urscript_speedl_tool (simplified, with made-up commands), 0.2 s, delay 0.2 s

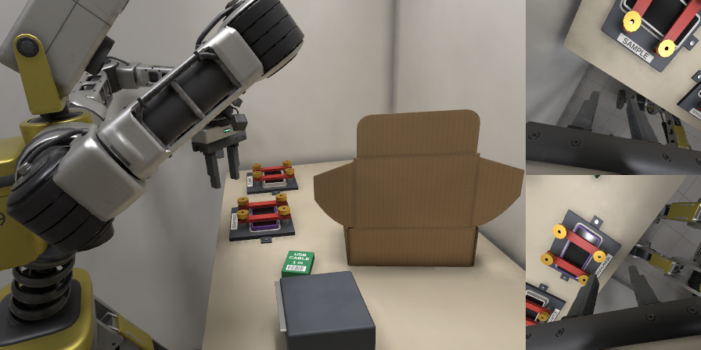R -106 282 750, 1 100 0, -65 1 -76, 46. L -160 311 1050, 0 100 0, 38 0 -93, 42. Base. Camera 423, -3 35 94, 100 9 0

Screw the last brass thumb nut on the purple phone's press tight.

right: speedl(in_tool([0.003, 0.010, -0.007, 0.00, 0.00, -0.02]), a=5)
right: rq_move(148)
left: speedl(in_tool([0.000, 0.000, 0.000, 0.00, 0.00, 0.00]), a=5)
left: rq_move(157)
set_base([0.000, 0.000, 0.00])
